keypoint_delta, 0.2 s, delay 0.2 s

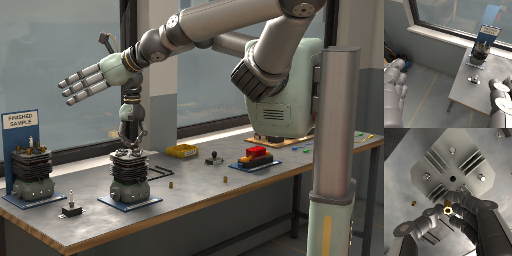R -207 459 1801, -1 100 0, -99 0 -11, 9, tips 0 -14 145, 23 6 145, 0 13 147, -23 8 145. L -262 192 1304, -78 50 38, 44 0 90, 126, tips 0 76 145, 23 -74 147, 0 -74 147, -23 -74 147. Base. Camera 661, 0 22 98, 100 -1 0

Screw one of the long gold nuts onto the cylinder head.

R499500499500501512497501490t500498499i500502500m500502500r500502500 L500500500499500499499500499 B500500500
